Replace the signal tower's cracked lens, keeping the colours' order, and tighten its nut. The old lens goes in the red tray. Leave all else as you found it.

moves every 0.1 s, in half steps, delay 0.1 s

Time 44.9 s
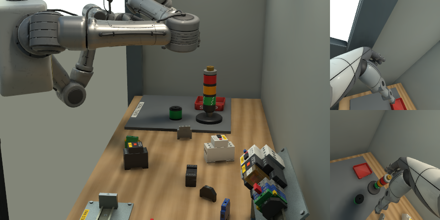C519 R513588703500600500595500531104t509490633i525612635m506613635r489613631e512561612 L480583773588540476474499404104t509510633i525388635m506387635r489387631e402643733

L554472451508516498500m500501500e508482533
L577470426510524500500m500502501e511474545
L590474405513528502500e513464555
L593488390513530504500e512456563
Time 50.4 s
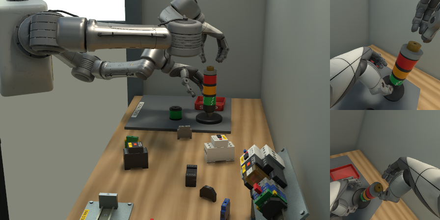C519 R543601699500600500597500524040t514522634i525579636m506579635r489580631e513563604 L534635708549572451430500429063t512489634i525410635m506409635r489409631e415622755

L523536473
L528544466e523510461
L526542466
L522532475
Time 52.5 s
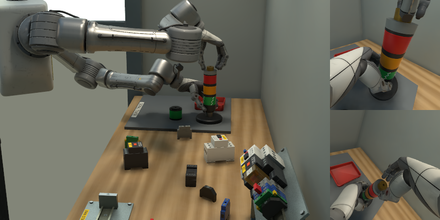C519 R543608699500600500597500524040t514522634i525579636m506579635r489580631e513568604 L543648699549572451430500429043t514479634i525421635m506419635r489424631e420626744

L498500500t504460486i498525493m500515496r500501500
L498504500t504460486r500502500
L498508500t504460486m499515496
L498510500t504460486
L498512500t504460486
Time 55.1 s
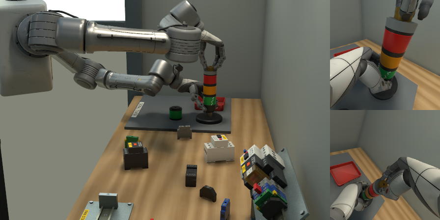C519 R543608699500600500597500525018t516533634i526567635m507567635r489562631e513568604 L543648699550572451429500429041t514477634i526421635m506419635r489426631e420626743

Rt506544478i496473488m499485494 Lt504461486
R500498498500492500500t506544478e501496496 Lt504461486
R500498498500486500500t505544478e502492489 Lt504461486
R500498498500480500500t505544477m500486493 Lt504461486
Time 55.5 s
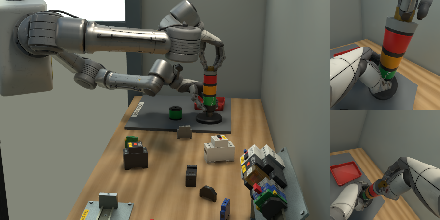C519 R543608700500600500596500527018t516533634i522568635m506567635r489562631e513567603 L543648699550572451429500429041t514477634i526421635m507419635r489426631e420626743

R500498498500478500500t505544477i500471487 Lt504461486
R500498498500478500500t505544477 Lt504461486
R500498498500482500500t505543478 Lt504461486
R500498500500490500500t504543478i497472487 Lt504461486
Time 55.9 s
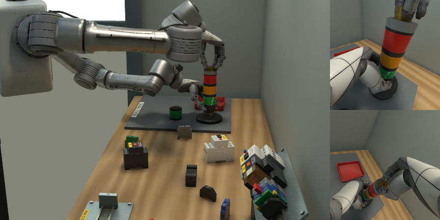C519 R543608699500600500591500542018t516533633i524568635m505567635r489562631e513567599 L543648699550572451430500429041t514477634i526421635m507419635r489426631e420627743

Rt504543478 Lt504461486
Rt504543478i496473488 Lt504461486
Rt504543478 Lt504461486
R502498500500496500500t504543478 Lt504461486
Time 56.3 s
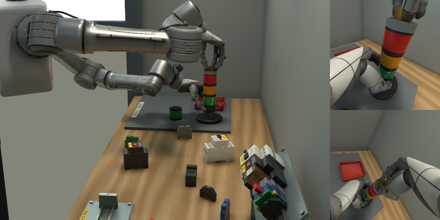C519 R543608699500600500589500546017t516533633i525567635m505567635r489562631e513567598 L543648699550572451430500429041t514477634i526421635m507419635r489426631e420627743

R502498498500490502500t504543478 Lt504461486
R502498498500486502500t504543478 Lt504461486i497526492
R502498498500480500500t504543478i499472487 Lt504461486
R500498498500476500500t504543478 Lt504461486
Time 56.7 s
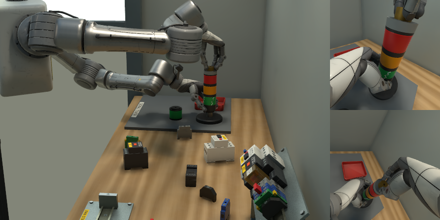C519 R543608700500600500586500551018t516533633i522568635m505567635r489562631e513567597 L543648699550572451430500429041t514477634i526421635m507419635r489426631e420627743

R502498500500474500500t503543478 Lt504461486
R502498500500474500500t503543478i498472488m501485493 L498510502t504461486
R500498498500474500500t503543478 Lt504461486
R502498500502474500500t503543478 Lt504461486
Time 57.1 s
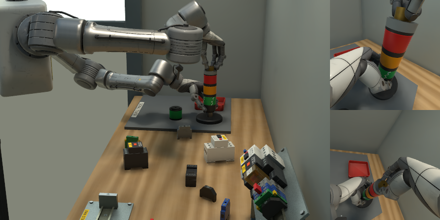C519 R543608699500600500577500564018t516533633i524568635m505567635r489562631e513567594 L543648699550572451430500429041t514477634i526421635m507419635r489426631e420627743

R502498500502474502500t503543478i501470486 Lt504461486
R502498498500474500500t502543478e500490492 Lt505461486
R502498498500478500500t502543478i500471487 Lt505461486
R500498500500482500500t502543478i496474489 Lt505461486
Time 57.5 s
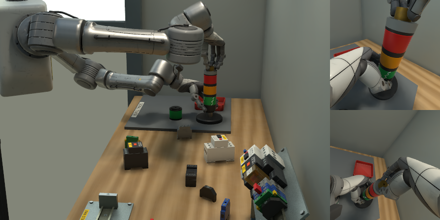C519 R543608699500600500562500579018t516533633i526567635m506567635r489562631e513566591 L543648699550572451430500429041t514477634i526421635m507419635r489426631e420626743

R498498500500490500500t502543478 Lt505461486
R500498500500496500500t502543479i498472488 Lt505461486
Rt502543479i500471487 Lt505461486
Rt502543479i497473488 Lt505461486
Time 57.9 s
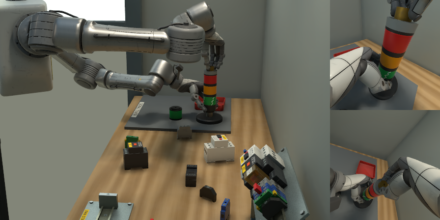C519 R543608699500600500555500584018t516533633i524567636m506567635r489562631e513565590 L543648699550572451430500429041t514477634i526421635m507419635r489426631e420626743

Rt502543478i492477490 Lt505461486
Rt502543478i495475489 Lt505461486
R500498498500486500500t500538483i499476490m500487494 Lt505461486
R500498498500458500500t499533486i501478491m500488495 Lt505461486
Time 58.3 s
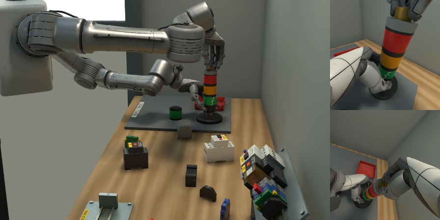C519 R543608700500600500554500584018t516533634i521568636m506567635r489562631e513565590 L543648699550572451430500429041t514477634i526421635m507419635r489426631e420626743

R502500498498432500500t498530488i501479492m500489495 Lt505461486
R500500500498412500500t497528489i498482493 Lt505461486
R500498500500402500500t497526491i497483494m500490496 Lt505461486
R500498500500398500500t497525491i497484494 Lt505461486
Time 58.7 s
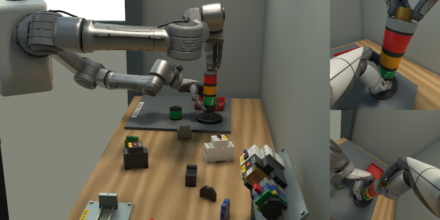C519 R543608699500600499520501598018t516533633i526567636m506567635r489562631e513563592 L543648699550572451430500429041t514477634i526421635m507419635r489426631e420626743

R498498500500396500500t497524491i497485494 Lt505461486
R498498500500396502500t496524491m500491496 Lt505461486
R498498500498404502500t496523492i497485495 Lt505461486
R498498500498420500500t496522492 Lt505461486
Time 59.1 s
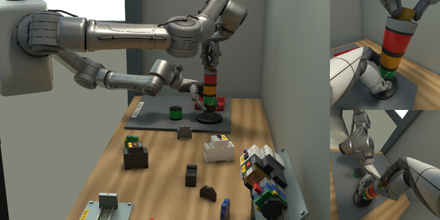C519 R543608699501600500446500584018t516533634i526568635m506567635r489562631e512563611 L543648699550572451430500429041t514477634i526421635m507419635r489426631e420626743

R496498501498444498500t496522492 Lt505461486
R496498499498474498500t496522492 Lt505461486
Rt496522492 Lt505461486
Rt496522493 Lt505461486
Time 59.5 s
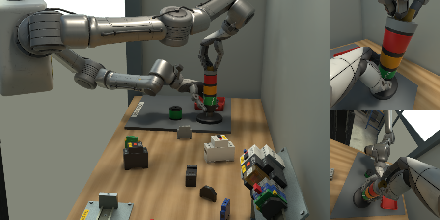C519 R543608700500600500411500546019t516533633i525568636m506568635r489562631e507559630 L543648699550572451429500429041t514477634i526421635m507419635r489426631e420626743

R496498499500500500500t496522493 Lt505461486
Rt498511497i499492498m500495498 Lt506461486
Rt500501500i500501500m500501500 Lt506461486
R498498498500502500500t500500499r500501500 Lt506461486
R496500499500504500500i500501500m500501500 Lt506461486
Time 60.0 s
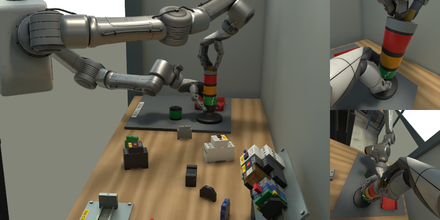C519 R543608700500600500411500546021t515531634i525568636m506568635r489562631e506559631 L543648699550572451430500429041t514477634i526421635m507419635r489426631e420626743

R496500499t500500499r500502500 Lt506461486
R497498496500502500500t500499500i500501500m500501500r500502500 Lt506461486
R498498498500518498500t499496500i500505500m500505500r500505500 Lt506461486
R498500498500544498500t499494501i499508500m500507500r500510500e523516428 Lt506461486
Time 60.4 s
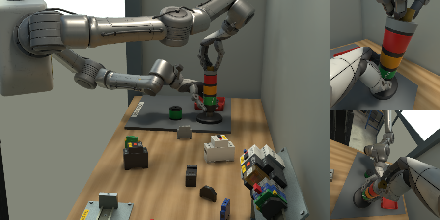C519 R543608700500600500412500548024t515530633i526570636m506570635r489564631e507559630 L543648699550572451429500429041t514477634i526421635m507419635r489426631e420626743

R497500496502570500500t499496501i499506500r500512500 Lt506461486
R497498494502592502500i500502500 Lt506461486
R497498496502602502500e516506383 Lt506461486
R498500498502604500500 Lt506461486
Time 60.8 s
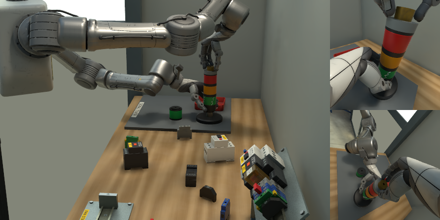C519 R543608699501600499446501584036t514525634i525577636m506576635r489576631e512563608 L543648699550572451430500429041t514477634i526421635m507419635r489426631e420626743

R496498501502604500500 Lt506461486
R494498501504602499500e498504449 Lt506461486
R494500501504600499500 Lt506461486e502498498
R496502503502602500500 Lt506461486
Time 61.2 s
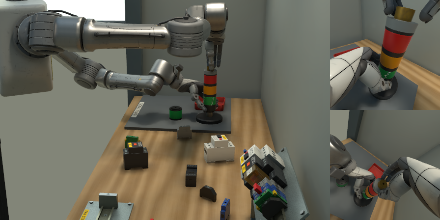C519 R543608699500600498521502598036t514525634i525577636m506577635r489577631e513561591 L543648700550572451429500429041t514477634i526421635m507419635r489426631e420626743

R496502503502604500500 Lt506461486
R499498504502606498500 Lt506461486
R498500502500606498500e497510578 Lt506461486
R498498502498604498500
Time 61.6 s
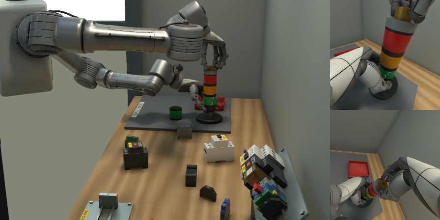C519 R543608699499600500584501554036t514525634i525577636m506577635r489577631e513565596 L543648699550572451429500429041t514477634i526421635m507418635r489426631e420626744

R498498502498604498500e487504602
R496500501498606498500e483482603
R496498501498606498500e479446604
R498496500498606498500e471424605 Le499504496
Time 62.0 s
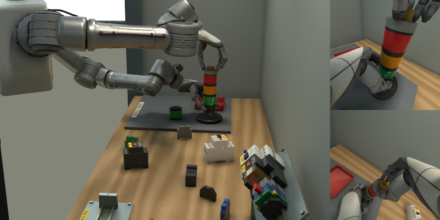C519 R543608699499600501598501478036t514525634i525577636m506577635r489577631e511565615 L543648699550572451429500429041t514477634i526421635m507418635r489426631e420626744

R498496500498606500500e460420610
R498496498496604501500e448432612
R500494498498598498500e442450611
R500494498498584498500i499499499e439476597
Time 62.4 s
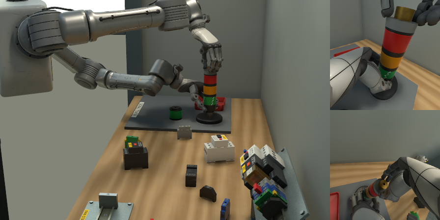C519 R543609700499600501560501420036t514525634i525577636m506577635r489577631e503549637 L543648699550572451429500429041t514477634i526421635m507418635r489426631e420626744

R498492498500560500500e451496575
R498494500500528500500
hold
hold
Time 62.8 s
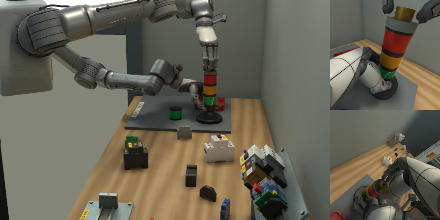C519 R543608700500600500509500400035t514525634i524576635m506577635r489577631e494545651 L543648700550572451429500429041t514477634i526421635m507419635r489426631e420626743

hold
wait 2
R499500494
hold
hold
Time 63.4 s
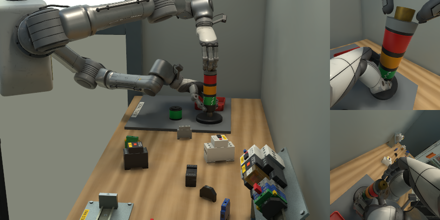C519 R543608700500600500509500400035t514525634i524576635m506577635r489577631e494545651 L543648700550572451429500429041t514477634i526421635m507419635r489426631e420626744

R498498498
hold
Rt500502500m500499500r500498500
Rt501506500i501497501m500495500r500495500
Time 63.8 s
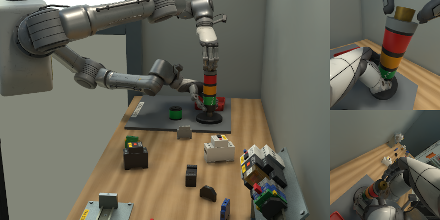C519 R543608700500600500509500400035t514525634i524576635m506577635r489577631e494545651 L543648700550572451429500429041t514477634i526421635m507419635r489426631e420626744

R498500498500498500500r500495500e491500508
R496500499500496500500t501505500i500496500m500495500r500495500e492494510
Rt500499500i500494500m500495500r500495500e491494508
R497498496500498500500t500499500i500494500m500495500r500495500
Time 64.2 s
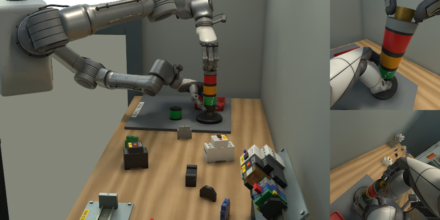C519 R543608700500600500511500401026t515530634i525573636m506572635r489571631e494543651 L543648700550572451429500429041t514477634i526421635m507419635r489426631e420626744

R500498498500494500500i500494500m500495500r500495500
R500498498502472500500t500502499i500497499m500499499r500494500e509480484
R498498498502446500500t501508498i499495498m500498499
R500498498500422498500t501514496i499492497m500496498
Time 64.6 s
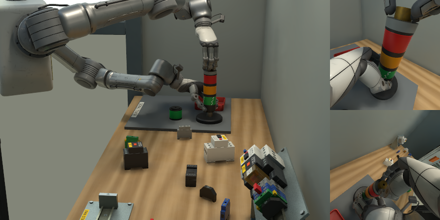C519 R543608700500600500521500402023t515529634i525568636m506568636r489565631e495540649 L543648700550572451429500429041t514477634i526421635m507419635r489426631e420626744

R500498498500406498500t501517495i498489496m500495498e529454427
R500498498500398500500t501516496
R500496498500398502500t501516496m500495498
R500496498502398502500t501516496e527474407
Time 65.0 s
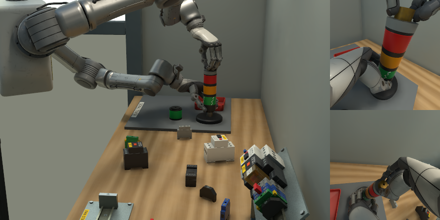C519 R543608700501600499578499437020t515531634i525568635m506568635r489562631e501530634 L543648700550572451429500429041t514477634i526421635m507418635r489426631e420626744

R500498498502398502500t501516496
R499498496502398500500t501516496
R500498498502398500500t501515496e521508406
R500498498502398502500t500515496
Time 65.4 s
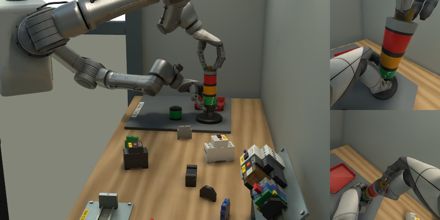C519 R543608700500600499599500510020t516532634i525568635m506568635r489562631e507526613 L543648700550572451429500429041t514477634i526421635m507419635r489426631e420626744

R500498498502398502500t500515496i499488497e509506429
R500498498502408502500t500514496m500494498
R500498498502420502500t500514496
R502498500502428502500t500514496
